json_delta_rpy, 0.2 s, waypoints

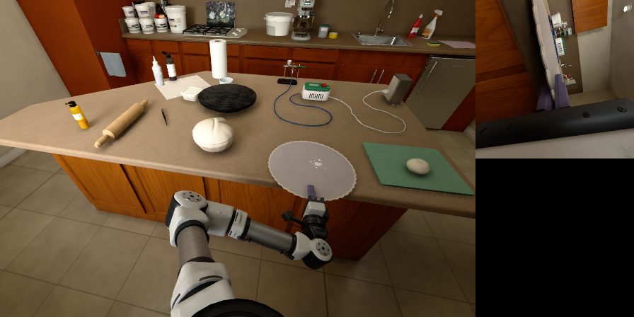R 714 -252 919, 98 -19 0, 0 0 100, 3. Base. Head 0 42. Camera 253 0 1479, 74 0 -67, 0 -100 0

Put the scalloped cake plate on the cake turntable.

{"arm": {"position": {"x": 0.0, "y": 0.0, "z": 30.1}, "rotation": {"roll": -0.2, "pitch": 0.4, "yaw": 0.0}, "grip": 0.00}, "base": {"forward": 0.0, "left": 0.1, "turn_left": 0.0}}
